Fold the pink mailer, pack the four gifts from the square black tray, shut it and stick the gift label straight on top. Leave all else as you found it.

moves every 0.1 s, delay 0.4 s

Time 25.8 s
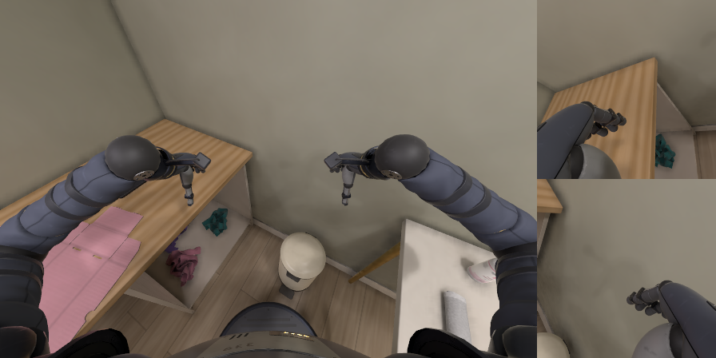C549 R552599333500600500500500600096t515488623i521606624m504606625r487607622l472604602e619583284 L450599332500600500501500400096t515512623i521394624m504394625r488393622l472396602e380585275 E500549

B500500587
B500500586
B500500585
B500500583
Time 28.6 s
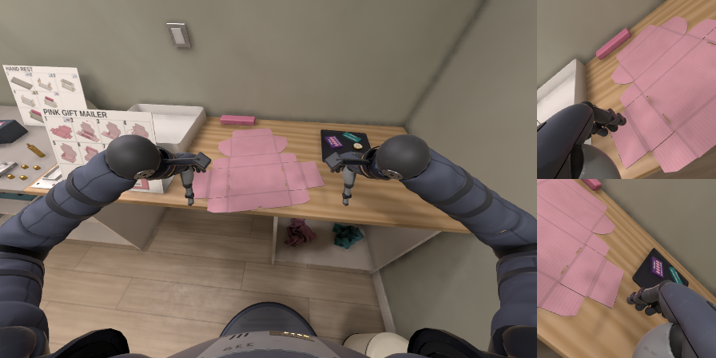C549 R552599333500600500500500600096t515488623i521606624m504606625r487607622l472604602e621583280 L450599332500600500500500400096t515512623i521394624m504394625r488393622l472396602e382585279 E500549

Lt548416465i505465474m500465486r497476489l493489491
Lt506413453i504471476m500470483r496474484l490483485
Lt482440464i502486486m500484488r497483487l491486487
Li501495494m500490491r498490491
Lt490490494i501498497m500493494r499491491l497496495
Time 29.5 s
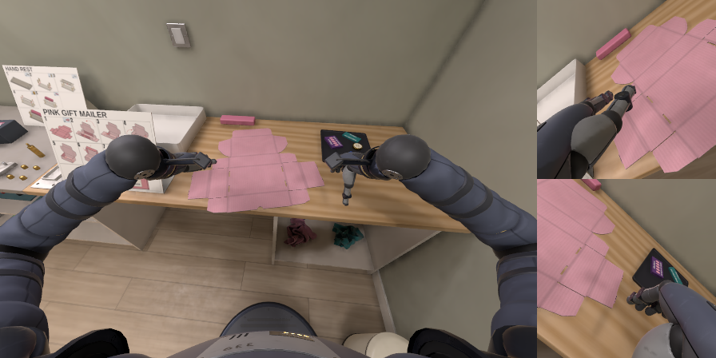C549 R552599333500600500500500600096t515488623i521606624m504606625r487607622l472604602e621583280 L450599332500600500500500400030t561400576i526359600m504351606r483362604l462382591e382585279 E500549

Rt548584465i505535474m500535486r497523488l493511491
Rt506587453i505529476m500530483r496526484l490517485
Rt482560465i503514486m501517488r497517488l491514487 Lm500499498
Ri501505494m501511490r498514488
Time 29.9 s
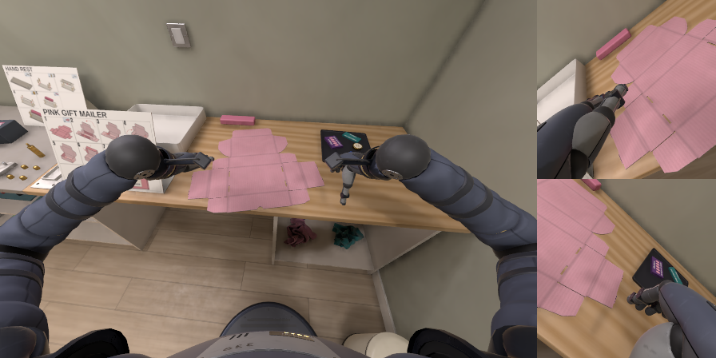C549 R552599333500600500500500600094t541503625i521610622m504613624r487610621l472604602e621583280 L450599332500600500500500400028t556396574i526359601m504346601r482355598l461381590e382585279 E500549

Rt489509495i500502497m500506494r499508491l497504495
Rt494504498i500501499m500504496
R500506510500497500500l499502498 L496507508499502500500
R500514524499494500500l499504494 L490516520499504500500
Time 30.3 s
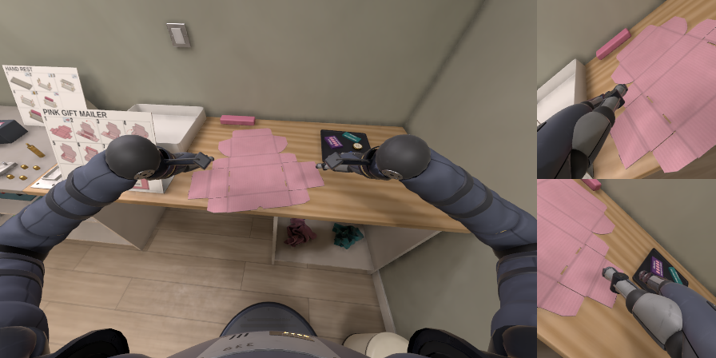C549 R552599333500600500500500600032t564598578i527642600m504648607r483637605l463618592e621583280 L450599332500600500500500400027t556396574i526359601m505349605r482355598l461380589e382585279 E500549

R500520537498491499500i500502497r500500501 L484524530498505500500
R499524545498488499500t501500500i500501498r500500501 L481528536498506500500
R499526550498486500500 L479531540498507501500
R500527552498486500500i500501499 L479532541498507501500
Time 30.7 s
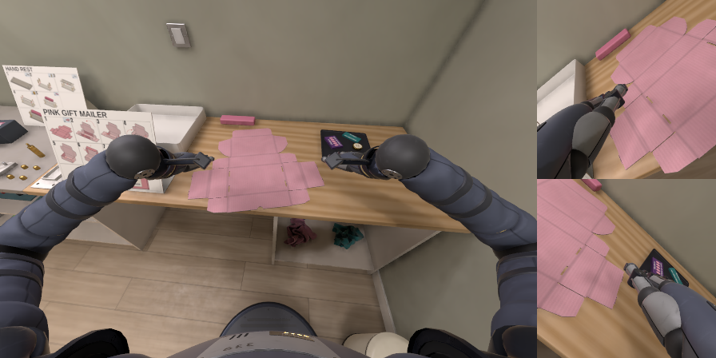C549 R552600336500600500497500600029t556604575i526642600m504654602r482644597l461619590e621584280 L449601335500600499498499400027t556396574i526359601m505349605r482355598l461380589e381585277 E500549

R500528552498486500500t499500500i500501499 L480533540498507500500
R500530551499487500500 L481534538498507500500
R499530546499488500500t499500500i500502497 L484534531498506500500
R499530540499489500500i500501498 L487532524499504500500
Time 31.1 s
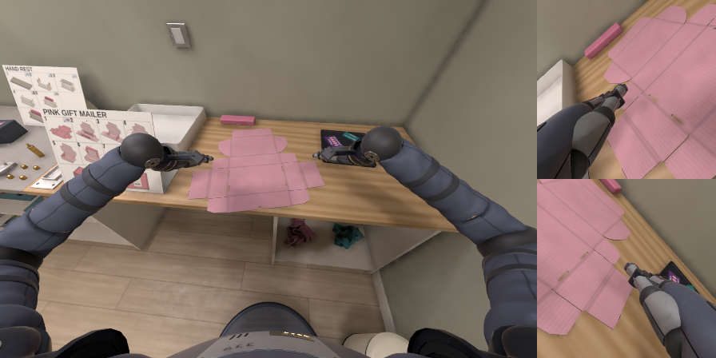C549 R552609352501600496481504598029t557603574i526640601m504654602r482644598l461620588e617586283 L442611348499600496490496401027t556396574i526359601m505349605r482355598l461380589e381587276 E500549

R500529530500492500500i500502497 L492531514500503500500
R500528520501495500500i500501499 L497530505
R500527510501497500500i500501499 L499526500
R500528502 L500523498
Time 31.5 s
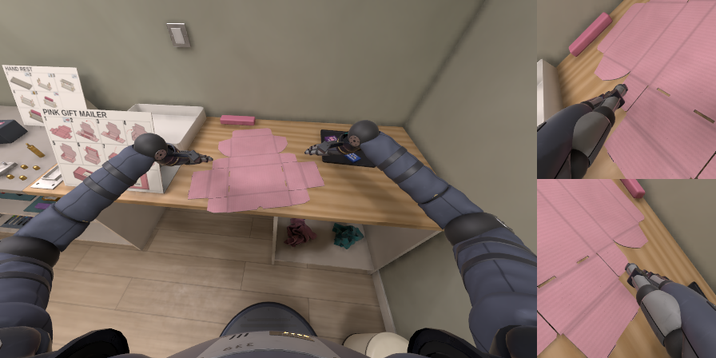C549 R552623375503600492461509592029t556604574i526641600m504654602r482644598l461620588e605589294 L433627365499600491480491403027t556396574i526359601m505349605r482355598l461380589e386590279 E500549

R500525499i501501498 L501518498
R501521498i501502497 L501514498
R500514498r500501499 L501508499
R500510498 L500504499m500498497
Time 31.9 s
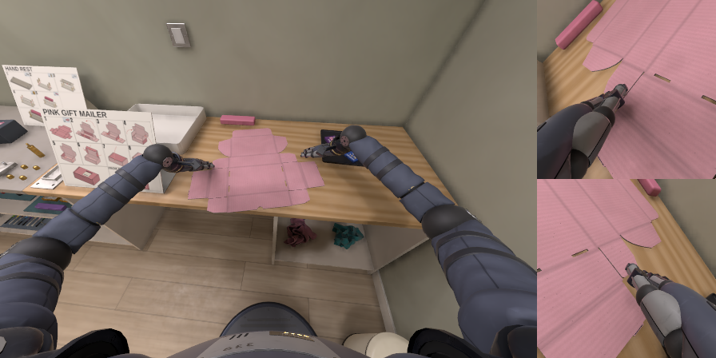C549 R552636383504600492454509588029t555604574i526641600m504654602r482644598l460621588e600592295 L432639367499600491478491403027t556396574i526359601m505349605r482355598l461380589e388594278 E500549

R500505500 L500503499m500498497
R500503500 Lm500498497
Rm500501499 Lm500498496
hold
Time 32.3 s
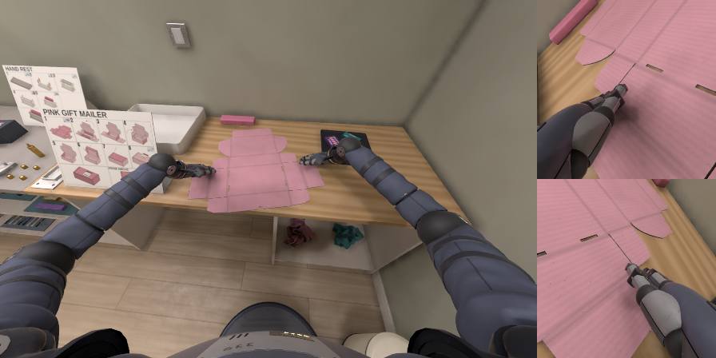C549 R552644382504600492454509589030t555604574i527643597m504654602r482645597l460621588e599595294 L432644367499600492478492403027t556396574i526359601m504348604r482355598l461380589e388596277 E500549

Rm500501498 Lm500498496
Rm500499500 Lm500498496
Rm500500499 L500502499m500497495
R500501498m500498502 L500502497m500497495
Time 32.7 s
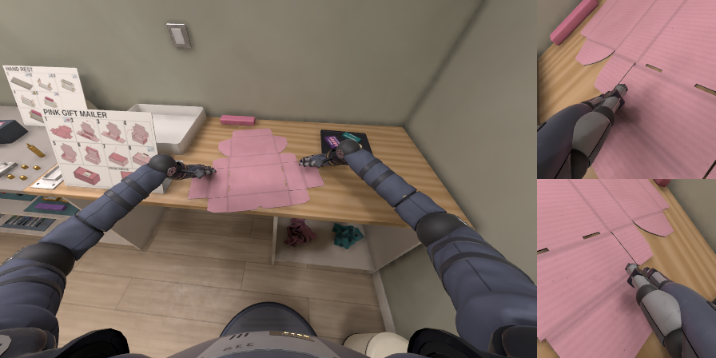C549 R552645382504600493454508589031t555604574i527643597m504655600r482645597l460621588e599595294 L432644367499600493478493403027t556396574i526359600m504348604r482355598l461380588e388596277 E500549

R501501493 L500502493m501497494
R503501486m500499502e512499491 L502502489i501497496m501496493
R506500477500501500500 L506501484499502501500m501497493
R509500465499503500500m500498503 L510501477499504501500i501498496m501496492
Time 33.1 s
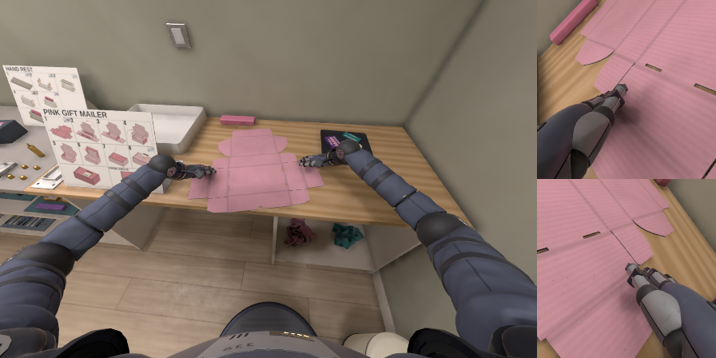C549 R552645382504600493454508589030t555604574i527643597m504655600r482645597l460621588e599595294 L432645366499600493478492403028t556396574i526359600m504347602r482355598l461380588e388596276 E500549

R513501456499505500500m500497503 L512501473499505500500i501498496m500497494
R515500453499505500500m500496504 L512500473499505500500i501498496m500501502
R516500456499505500500 L512500475499505500500i501498496
R517501462499504500500 L514501480499504500500i501498495m500503505e495497495
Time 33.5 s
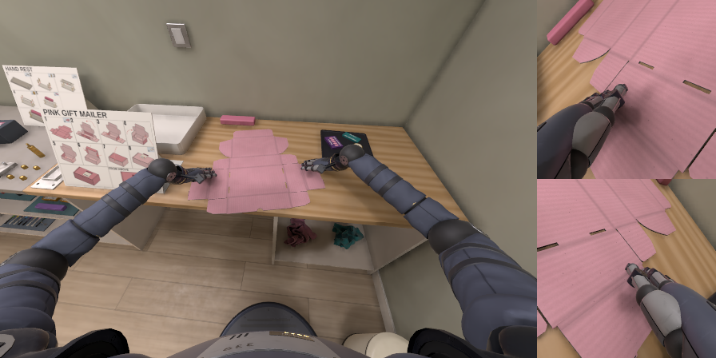C549 R555645372503600493456508590031t555604574i527643597m504656600r482645597l460621588e607596286 L434645360498600492475492403031t556396574i526357598m505343596r482355597l461379588e385596272 E500549

R518501467499504500500m500497503 L516500484499504500500m500504506
R519501470499504500500m500497504 L519500487499504500500
R519501473499504500500 L519501489499504500500i500500501m500503504
R516501477499503500500 L518501491499503500500m501504505
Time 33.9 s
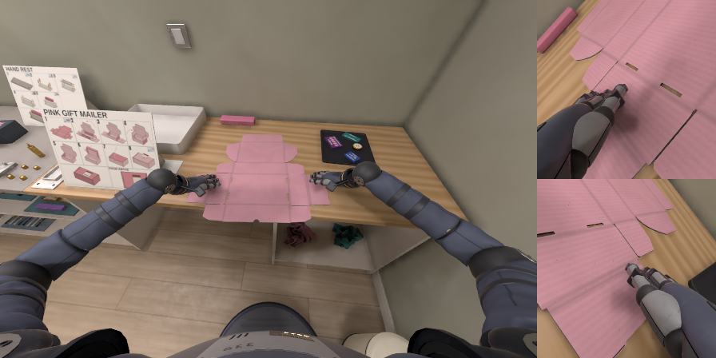C549 R560645355503600493462508592030t555604574i527643597m504654601r482645597l460621588e617595275 L439645350497600492469492405031t556396574i527357597m505343597r482355597l461379588e383596268 E500549

R512501482499502499500 L514501492499503500500m502505506
R507501491l500499500 L508502496i500502502
Lm503505506
Lm503505506
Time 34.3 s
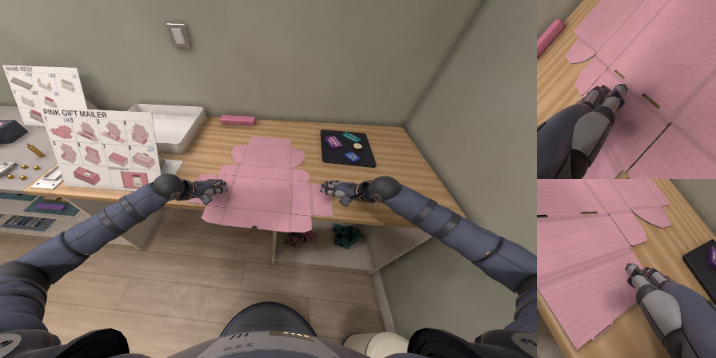C549 R569645342502600493468507594030t555604574i527643597m505654602r482645597l460621588e628589261 L447645345497600493464492407031t556396574i527355595m503344599r482355597l461379588e383597268 E500549

Rl499504495 Lm504506506
R498500499499501500500 L499502500499502500500m504506506
R493497497501504501500 L494502502500507500500m504506506
R486496494503506501500 L490503504502511499500m503505506
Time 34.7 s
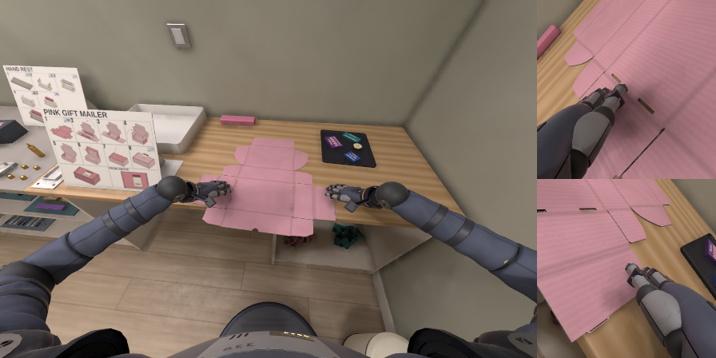C549 R571645340503600493469508595030t555604574i527643597m505654602r482645597l461618591e629588259 L449645344497600493463493407030t556396574i527357597m503345600r482355597l460379588e384597268 E500549

R479497491505504502500 L489505504503512498500m503506506
R474500490506500502500e496508498 L490506503504510497500
R470506489507496502500m500502498 L493508503506508496500m502504505
R470510489507495502500m500502497 L495510503506506496500m501504505
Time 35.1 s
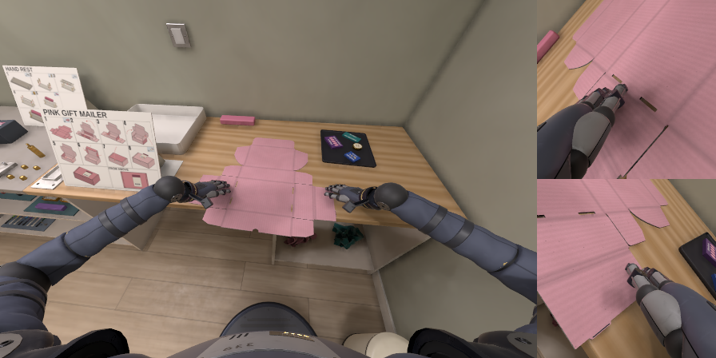C549 R569644339502600494472506596029t555604574i527643597m504652604r482645597l460621588e629588259 L448645344497600495457495410029t556396574i527357597m505347602r482355597l460379588e382596268 E500549

R479513492505496502500m500502497 L496510501504503498500m501503504
R489513497503498501500 L498510500501501499500m501503503
R496512500 L499510501500500500500
R500510499501500500500m501499501 L501510499m500503503
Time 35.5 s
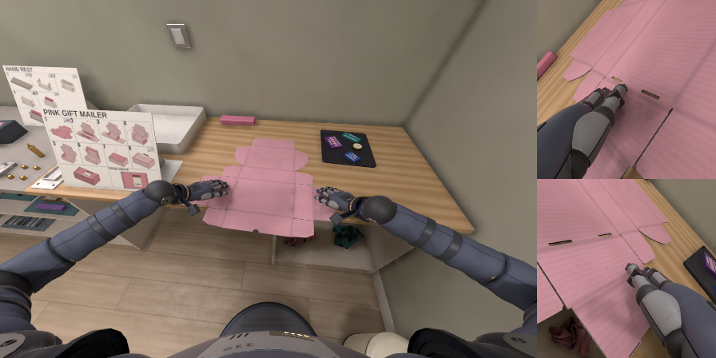C549 R556646334498600505470495595029t555604574i527643597m504652603r482645597l460621588e626594257 L445648346504600505445507417028t556396574i527357597m506348604r482355597l460379588e378594263 E500549

R506508498500498500500m502499502 L505508492498498501500m500504505
R513506498498496500500r500499501 L511506485497497501500l500501500
R520504496498495500500i499499501 L518505475497495501500
R525503494498494499500m501496506 L522504469497494502500i500500501m504506507
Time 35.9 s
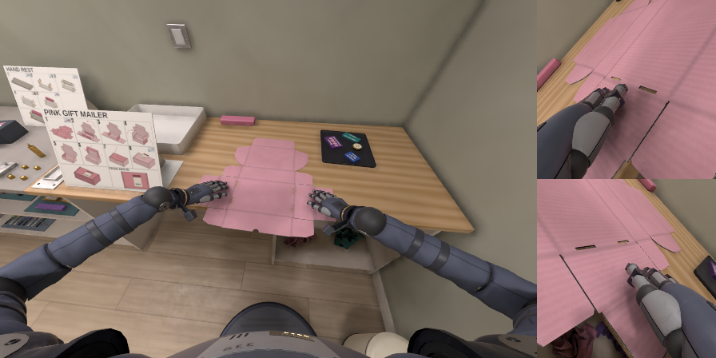C548 R553650334497599510469490595031t555604574i527644596m503656599r482646597l460621588e625597256 L445650347506599510445511417030t556396574i527357597m505345600r482355597l460379588e378594261 E500549

R525503494498494499500i499498502m501494507r499498503 L521504470497494502500l499496495
R520503496497495499500m501494507r499498503 L516504477497496501500
R511503498m501494507r499498502l500499500 L508504487497498501500m504507507
Ri499498502m500494507 Lm504508508r500501502
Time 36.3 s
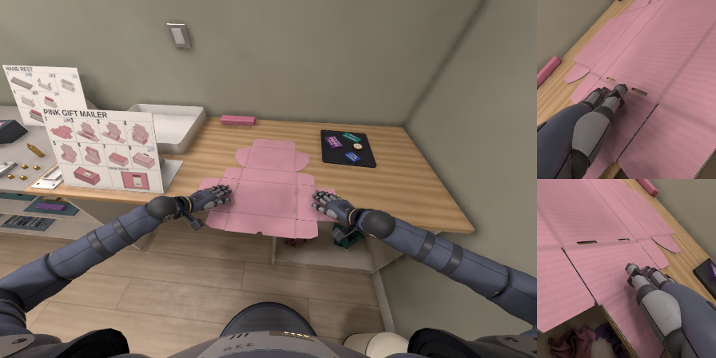C549 R559651332496599510462489592032t555604574i527644596m504657598r483646596l460621588e630590252 L451650337506599510451511413031t556396574i527356596m503344599r482354596l461382591e379598256 E500549

Ri499498502m500494507 Li499500500m504509510r500502502
Ri499498503m500493508r499498502l499504495 Lr500502502
R503502499i499498503 L500502499r500501500
R502495499m500492509 L500497499i500501501m504511511r500501501
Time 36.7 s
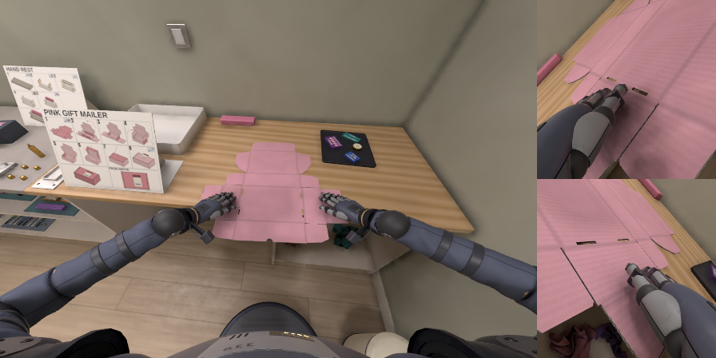C549 R564650331496599510457489590031t555604574i527643596m505656599r482645597l461619590e633585250 L456650331505599510455511411031t556396574i527356596m504344598r482354597l460379588e380601253 E500549

R502488499i499499502r500498502 L500490500
R501482500i500501499m499493507r501500500 L499486501
R503480504499499500500m499497502r501501499 L501486499499502501500m500506505
R508480513500497500500m499504496 L506489495499505501500m498499499r500499500
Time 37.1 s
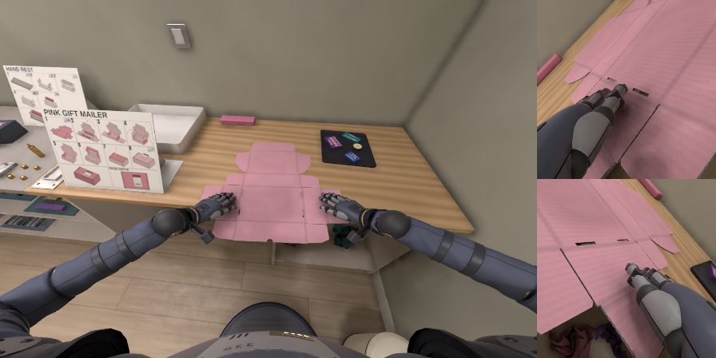C549 R564649331496599510458490590029t555604574i526642599m505654602r482644598l460620588e633584250 L456649331505599509455511411030t556396574i526356596m505346601r482356597l460379588e380601253 E500549

R515483525500494500500i501500500m500506494r500501499l500502497 L513493489499510501500m497494495
R525486541500489500500i500499500 L521496482499516501500
R531487552500486500500 L528497476499521501500m499495495r500500499
R533488558501484501500 L534497472498525502500m499497496r500499499
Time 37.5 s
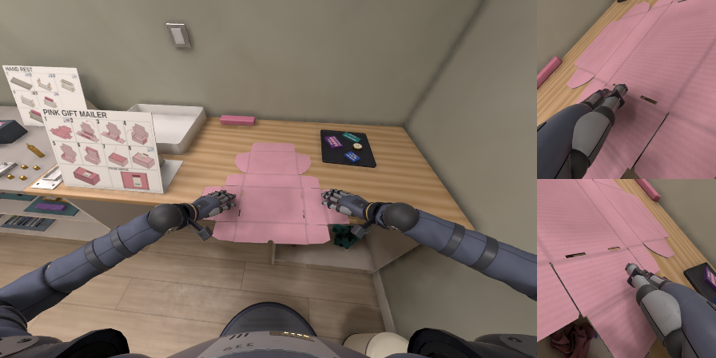C549 R566641333496600508456491589026t555604574i526641600m504648607r483644598l460621588e635579251 L457644330504600507452509413025t556396574i526357597m507355610r482355598l460379588e379599255 E500549

R530490556501484501500i501505494 L536497472498527502500r500500499
R522494548501485501500i501506493 L535497474498527501500
R515498539501487501500 L530498479499524501500r500501501
R510502532502489501500 L523500487499519500500
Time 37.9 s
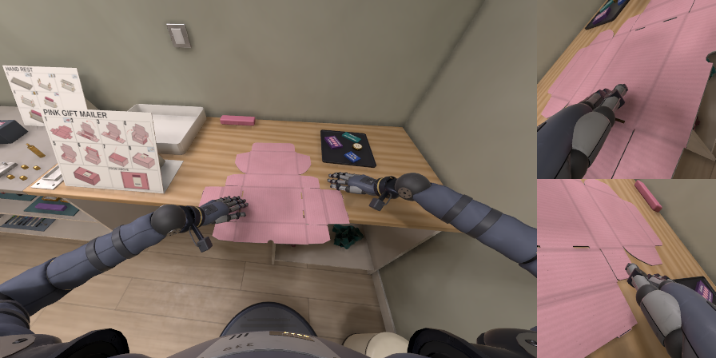C549 R578636353495600507440491579027t555604574i526638604m504653602r482645598l461620588e632579261 L468642320504600505428506430029t556396574i526357597m505348603r482355597l460379588e380598259 E500549

R506506527502490500500i500499500 L516504495499514500500
R504510523501491500500i500503496 L509511500499510500500
R502511519501491501500 L505516503499507500500
R500511515502492501500 L503517503
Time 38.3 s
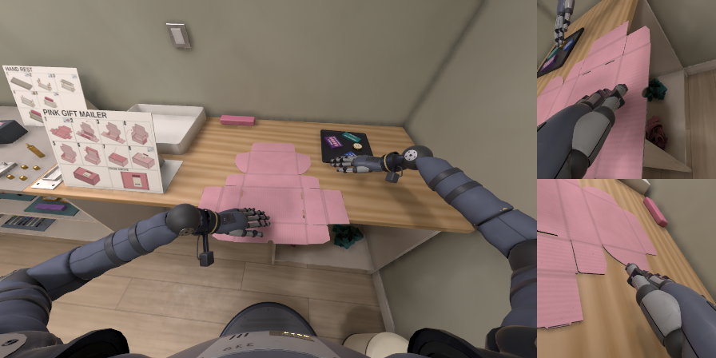C549 R585634371491599507425489566028t555604574i526641600m504653602r482645598l461620588e622585276 L481642311503600502409503460029t556396574i526357597m504347602r482355597l460379588e385601267 E500549

R499512510502492501500i501503496 L501515501
R497514506502492502500i500499500 L500513499m500501502
R495516503502492502500i501503496 L499512499500500500500m500501502
R492517502501492503500 L500509500
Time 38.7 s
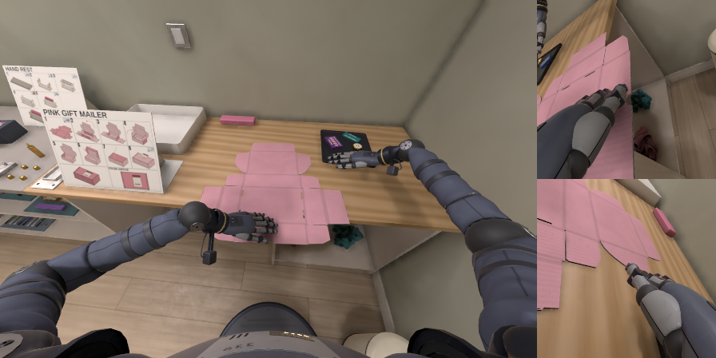C549 R586639379488599507417486555028t555604574i526641600m504653602r482645598l461620588e613587287 L484647311503600501405503470029t556396574i526357597m504346601r482355598l460379588e388602269 E500549

R490516501501492503500 L500506500m501501502
R488512500501493502500i500503496 Ll500501500
R489507501501495501500i500499500
R494503501i500503496 Lm500501500r501502502
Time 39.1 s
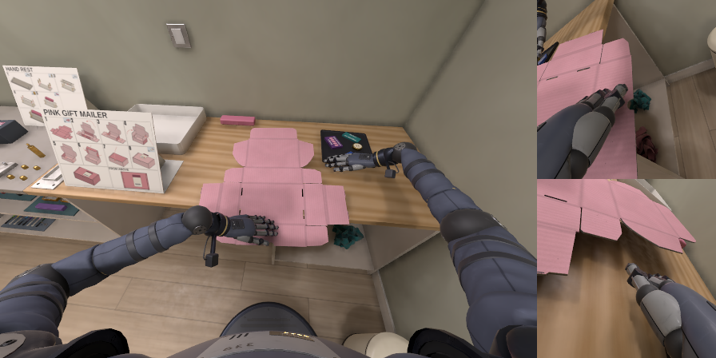C549 R584644381484598508413482545028t555604574i526640602m504653602r482645598l461621588e607589292 L484651311504600501405504470030t556396574i526357597m504346601r482354596l460379588e389604268 E500549

R498501500 Lm500503503l499496495
R500501500500500500500 Lm500502501r501503503
Lm500500499
Ri500499500 Lr501503503
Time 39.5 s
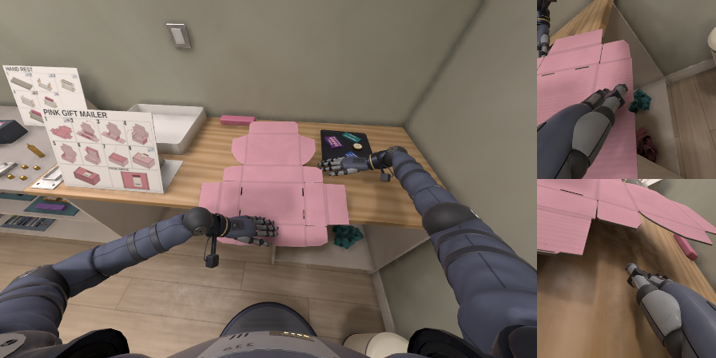C549 R579649382481598508409479537027t555604574i526639602m504653602r482645598l461621588e600590297 L484652311504600501405504470029t556396574i526357597m505346602r482354596l461382591e389604268 E500549

Ri500502497 L499501500m499500500
Lm500499500r501503504
R492500500500499500500i501505494
R479501501500498501500 Lm500500501
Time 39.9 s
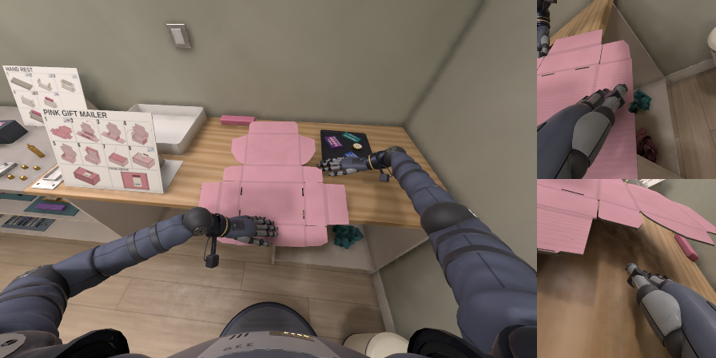C549 R579649382481598508409479536028t555604574i526640601m504653602r482645598l461621588e600590297 L484652311504600501405504470029t556396574i526357597m505347602r482354596l460380588e389604268 E500549

R467502502500497501500 Lm500501501
R462502503500497501500i500499500
R463501506501496500500
R466501509503496500500 Lr501504504
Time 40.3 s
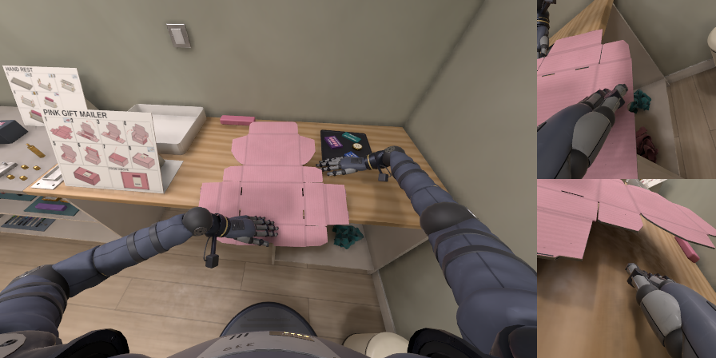C549 R575649382480598508409479535029t555604574i527641600m504653602r482645598l461621588e599591297 L484652311504600501405504470030t556396574i526357597m504346602r482355597l460379588e388604268 E500549

R467499514509495499500i500505494e487501507
R468499518517494498500e490504503
R470499520522494498500e491508501 Ll500498497
R473500519522494498500 L499500500r500503504
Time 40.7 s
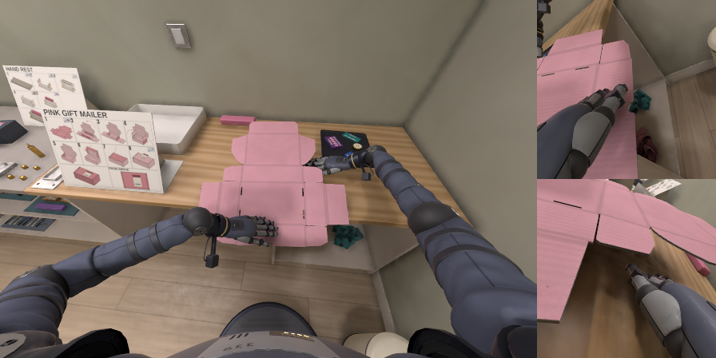C549 R559650384479597508407477530027t555604574i526638604m504653602r482645598l461621588e592592300 L484652311504600501405504470029t556396574i526357597m504347602r483355597l460379588e389604268 E500549

R481500514516496498500i500499500 L499493500
R492500507508498499500i501503496l500499500 L500484500
R498500502 L500479500
R500500500501500500500 L501480500r499498498
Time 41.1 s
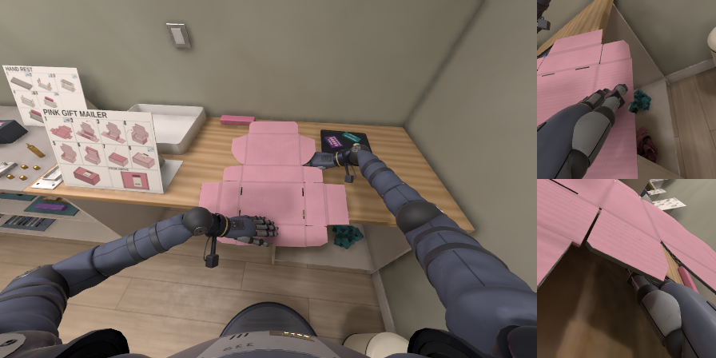C549 R546649393480592533404474515028t555604574i526641600m504653602r482645598l461621588e588595301 L484652311504600501405504470029t556396574i526357597m504347602r483355597l461379588e389604268 E500549

Rl499504495 L506487507501495498500r499497496
L513496518503488496500
Ri500499500 L521502528504480493500
Ri500503497 L527504537506474491500
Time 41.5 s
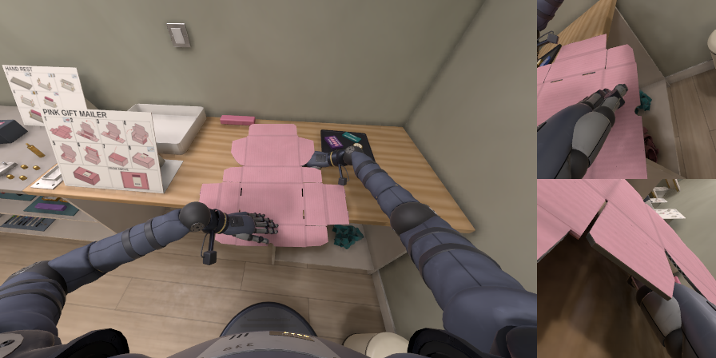C549 R544649395480590539404474511028t555604574i527641600m504653602r482645598l461618591e586596301 L484645311503600501405503470029t556396574i526357597m504347602r483358601l461380588e388602270 E500549

L529506539507472491500
L527507536507474491500
Ri500500499 L519509525505482494500
Ri500500499 L510511512503490497500
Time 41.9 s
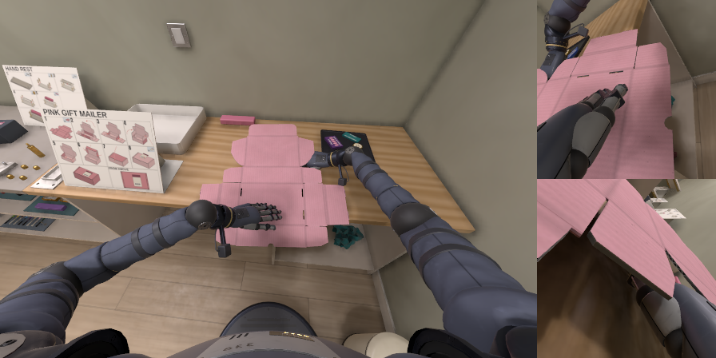C549 R544649395481590540404474511028t555604574i526639602m504653602r482645598l461621588e587596301 L492644323511599508417514446029t556396574i526357597m504347602r482355597l461380588e396610270 E500549

Ri500500499 L503516505502496499500m499500500
Ri500503496 L500524502
L499527500
L499528499m498503504
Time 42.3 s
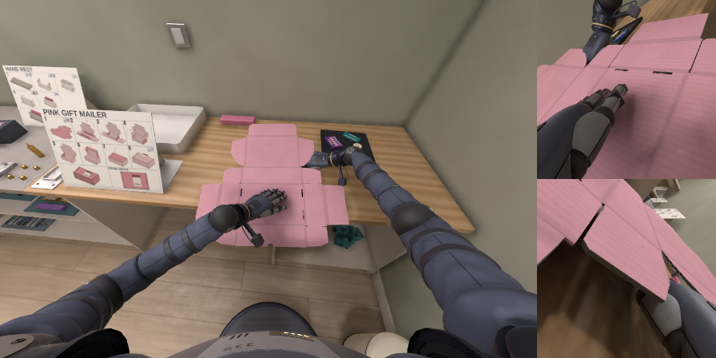C549 R544649395481590539404474511028t555604574i526640601m504653602r482645598l461621588e586596301 L501648334517597519436525427029t556396574i526357597m505346601r482355597l461380588e409621266 E500549

Rt499501500 L499523499l499498497
Rt500501500 L499516498i501503503m499505506
Lr501503504l500499498
Li501504505m499506508l500499498
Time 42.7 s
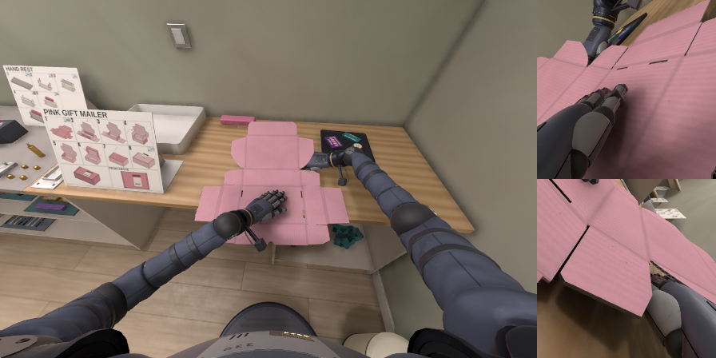C549 R544650395481590540404475511028t555604574i526640601m504653602r482645598l461621588e587596301 L501654335519596522438529427032t556396574i526355594m505343597r482353594l461379587e410622264 E500549

Li501506507m499507509r501504505
R494497501500498500500 Li502506508r501505506l500500498
R487494501501495501500 Li502507509m500508510r502505507l500500498
R484490500501494501500 Li502506507m500509510r502506507l500500497
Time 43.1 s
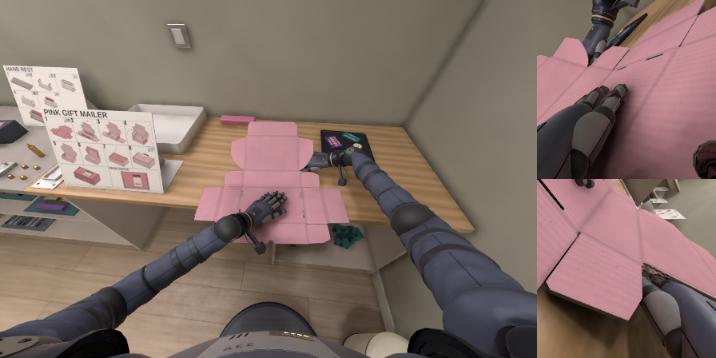C549 R544649395480590540404474511028t555604574i526640601m504653602r482645598l461621588e587596301 L501656336520595524438531428033t556396574i526353592m504342596r481352593l460377585e410623262 E500549

R486488498501494501500 L499512498494500504500i502508509m500509511r502507508l500499496
R489487495499495501500i501503496 Lm499510511r502505507
R491487493497496500500i501503495 L498513497i502508509m499511512r502507508l500501501
R494490487491496499500 Li502508509m499510511r502507508l500501503
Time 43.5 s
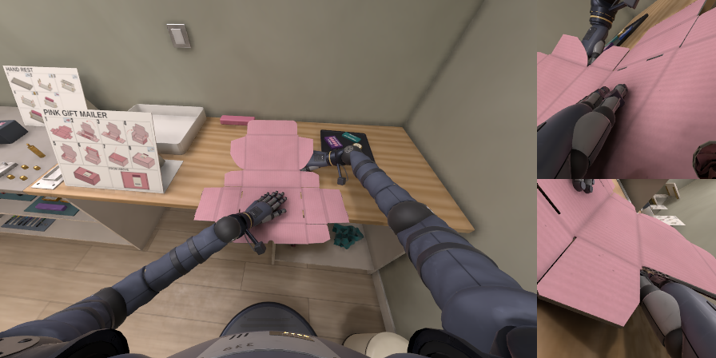C549 R541647395477589540404473505028t555604574i526640601m504653602r482645598l461621588e585595302 L501656336520595525438532428033t556396574i526354593m504343597r482352594l460377585e410623261 E500549

R496494480485496497500i500499500 Li502508509m499512512r502508508
R499497475483497495500i500503497 Li502509509m499513512r501507507l500501502
R501499471483497494500 L498514497m499513513r501507508l500499500
R501500473487497495500t503499499 Lr501507508l500499500
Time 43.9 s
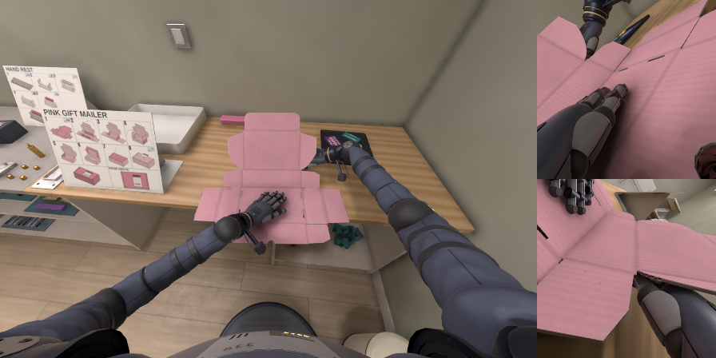C549 R537642393473589536404471500028t555604574i527641600m504653602r482645598l461621588e585594303 L501656336521595525439533428031t556396574i527355595m504344599r482353596l460377583e410623261 E500549

R499502477494497497500i500500499 Li501508509m499513512
R497503481499496499500t508498499i500500499 Lm499513513l500500499
R497504484502495499500i500500499 Ll500499498
R497505486505496501500t508498500i500503496e515506487 Li501508508m499512512
